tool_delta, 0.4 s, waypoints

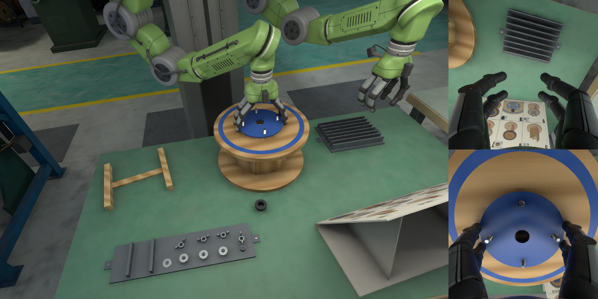R 71 488 634, 0 100 3, 99 0 15, 126, tips 19 -76 145, 18 72 147, -18 72 147, -18 -76 145. L 420 449 639, -1 100 1, 94 1 34, 55, tips 18 36 147, 18 -36 147, -18 -36 147, -18 36 147. Base. Camera 660, -6 68 73, 100 9 0

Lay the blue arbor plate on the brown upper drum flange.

R498500500500500499500t500498500i500503499m500502500r500498500 L500500500500500500501t500500500m500500500r500500500 B500500500
